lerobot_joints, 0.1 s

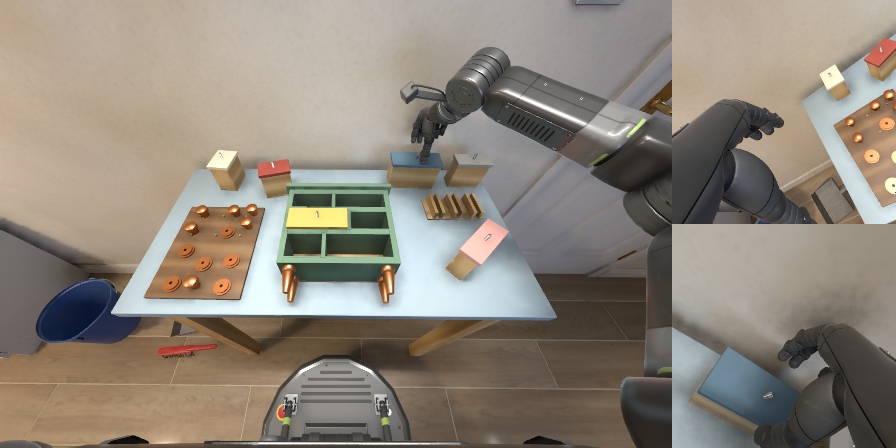R joints 102 40 -88 83 66 -70 49, 647 -219 120, 0 0 -100, 100 -4 0, 71, tips 15 3 125, 24 90 126, 7 90 125, -10 40 66, -21 39 59. L joints 37 110 16 107 112 -91 22, 329 419 367, 0 0 -100, -100 0 0, 96, tips 15 12 123, 21 -106 124, 4 -106 125, -13 -107 122, -28 -104 102. Torso joints 211. Base. Head 0 46. Camera 133 1 469, 60 0 -80, 0 -100 0
{"right_j1.pos": 101.8, "right_j2.pos": 40.4, "right_j3.pos": -88.4, "right_j4.pos": 83.0, "right_j5.pos": 65.9, "right_j6.pos": -69.6, "right_j7.pos": 49.0, "right_grip.pos": 74, "right_thumb_x.pos": 15.4, "right_thumb_y.pos": 3.3, "right_thumb_z.pos": 124.5, "right_index_x.pos": 23.9, "right_index_y.pos": 89.6, "right_index_z.pos": 125.7, "right_middle_x.pos": 6.6, "right_middle_y.pos": 90.0, "right_middle_z.pos": 125.4, "right_ring_x.pos": -9.6, "right_ring_y.pos": 39.9, "right_ring_z.pos": 65.6, "right_little_x.pos": -21.5, "right_little_y.pos": 39.4, "right_little_z.pos": 59.3, "left_j1.pos": 37.0, "left_j2.pos": 110.4, "left_j3.pos": 15.7, "left_j4.pos": 107.4, "left_j5.pos": 111.8, "left_j6.pos": -91.3, "left_j7.pos": 21.8, "left_grip.pos": 100, "left_thumb_x.pos": 15.1, "left_thumb_y.pos": 12.0, "left_thumb_z.pos": 123.1, "left_index_x.pos": 21.1, "left_index_y.pos": -105.6, "left_index_z.pos": 124.2, "left_middle_x.pos": 4.0, "left_middle_y.pos": -106.2, "left_middle_z.pos": 125.3, "left_ring_x.pos": -12.6, "left_ring_y.pos": -106.9, "left_ring_z.pos": 121.5, "left_little_x.pos": -28.1, "left_little_y.pos": -104.4, "left_little_z.pos": 102.2, "t1.pos": 211.4, "forward.pos": 0.0, "left.pos": 0.0, "turn_left.pos": 0.0, "pan.pos": 0.1, "tilt.pos": 45.9}

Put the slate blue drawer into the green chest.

{"right_j1.pos": 99.7, "right_j2.pos": 40.8, "right_j3.pos": -88.7, "right_j4.pos": 83.7, "right_j5.pos": 64.2, "right_j6.pos": -68.1, "right_j7.pos": 50.6, "right_grip.pos": 75, "right_thumb_x.pos": 15.5, "right_thumb_y.pos": 2.7, "right_thumb_z.pos": 124.6, "right_index_x.pos": 23.9, "right_index_y.pos": 89.7, "right_index_z.pos": 125.7, "right_middle_x.pos": 6.5, "right_middle_y.pos": 90.7, "right_middle_z.pos": 125.4, "right_ring_x.pos": -9.6, "right_ring_y.pos": 40.7, "right_ring_z.pos": 65.2, "right_little_x.pos": -21.3, "right_little_y.pos": 39.5, "right_little_z.pos": 59.3, "left_j1.pos": 37.0, "left_j2.pos": 110.4, "left_j3.pos": 15.7, "left_j4.pos": 107.4, "left_j5.pos": 111.8, "left_j6.pos": -91.3, "left_j7.pos": 21.8, "left_grip.pos": 100, "left_thumb_x.pos": 15.0, "left_thumb_y.pos": 12.0, "left_thumb_z.pos": 123.1, "left_index_x.pos": 21.1, "left_index_y.pos": -105.6, "left_index_z.pos": 124.2, "left_middle_x.pos": 3.9, "left_middle_y.pos": -106.2, "left_middle_z.pos": 125.3, "left_ring_x.pos": -12.6, "left_ring_y.pos": -106.9, "left_ring_z.pos": 121.5, "left_little_x.pos": -28.2, "left_little_y.pos": -104.4, "left_little_z.pos": 102.2, "t1.pos": 211.3, "forward.pos": 0.0, "left.pos": 0.1, "turn_left.pos": 0.0, "pan.pos": 0.1, "tilt.pos": 45.9}
